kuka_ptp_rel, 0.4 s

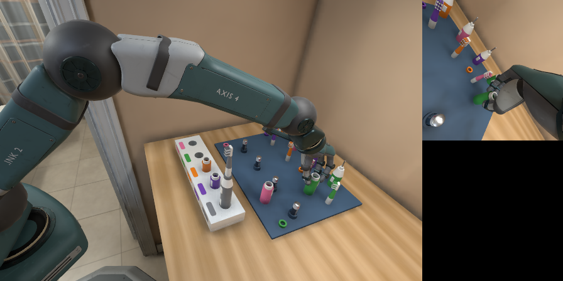R joints 48 40 76 26 -18, 528 -518 70, -11 -16 -98, 83 -56 0, 21, tips 14 28 124, 21 63 126, 4 64 125. Torso joints 516. Base. Camera 53 -459 485, 70 38 -61, 49 -87 2

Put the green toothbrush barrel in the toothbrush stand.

PTP_REL {A1 -2.04, A2 -8.69, A3 5.30, A4 3.43, A5 0.18}
GRIP(5.7)
